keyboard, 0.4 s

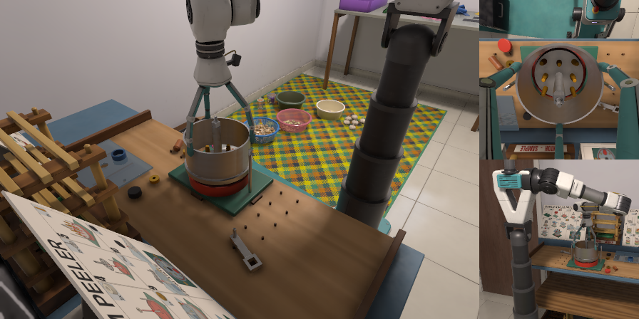R -64 406 640, 0 100 0, 34 0 -94, 164, tips 0 -87 200, 76 45 200, -78 46 199. Base. Camera 567, -1 60 80, 100 2 0

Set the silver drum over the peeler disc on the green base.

> f17 w1 x15
